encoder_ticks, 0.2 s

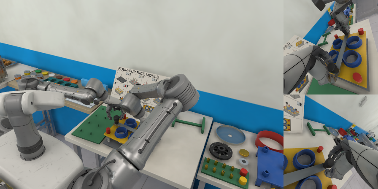R joints 116 40 -112 99 -96 78 -55, 602 -109 138, 0 -1 -100, 70 -71 1, 42, tips 14 22 134, 26 79 136, 6 80 135, -11 43 71. L joints 69 62 -65 125 67 -59 36, 603 116 138, -1 1 -100, -70 72 1, 42, tips 14 -21 134, 25 -80 135, 7 -80 136, -11 -43 71. Torso joints 665. Base. Camera -171 -495 893, 74 42 -52, 51 -86 3
3363,2504,772,3180,951,2941,1420,42,14,22,134,26,79,136,6,80,135,-11,43,71,2836,2754,1313,3467,2814,1374,2459,42,14,-21,134,25,-80,135,7,-80,136,-11,-43,71,665,0,0,2048

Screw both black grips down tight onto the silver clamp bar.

3360,2599,779,3273,832,2775,1198,41,14,23,134,26,78,136,6,79,135,-11,43,70,2829,2702,1300,3516,2619,1172,2854,41,14,-23,134,25,-79,135,7,-79,136,-11,-43,71,664,0,0,2048
